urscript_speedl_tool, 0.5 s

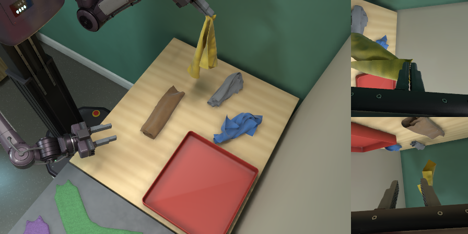R -206 981 478, 87 24 42, -43 0 90, 40. L 121 709 772, 73 61 -31, 52 -79 -33, 2. Base. Camera 1957, 2 88 48, 100 -2 0

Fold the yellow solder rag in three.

speedl(in_tool([0.000, 0.000, 0.001, 0.00, 0.00, 0.00]), a=5) # right
rq_move(163) # right
speedl(in_tool([0.008, 0.077, -0.008, -0.01, 0.10, 0.09]), a=5) # left
rq_move(255) # left
set_base([0.000, 0.000, 0.000])
